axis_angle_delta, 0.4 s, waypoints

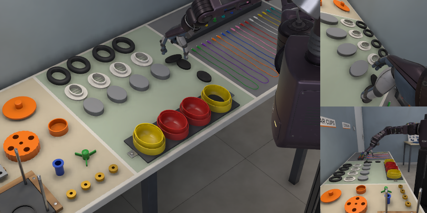R 387 -451 76, -4 6 -100, 90 -42 -6, 67, tips 12 -1 104, 20 79 105, 6 80 105, -8 34 55, -18 33 50. Base. Camera 313 895 1061, 7 -74 -67, -100 -8 -1

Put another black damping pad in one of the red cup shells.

position: -0.3 -4.2 -0.4; rotation: 0.18 0.08 0.98 28.2; thumb: 0.0 0.0 0.0; index: 0.0 0.0 0.0; middle: 0.0 0.0 0.0; little: 0.0 0.0 0.0
base: 0.0 0.0 0.0
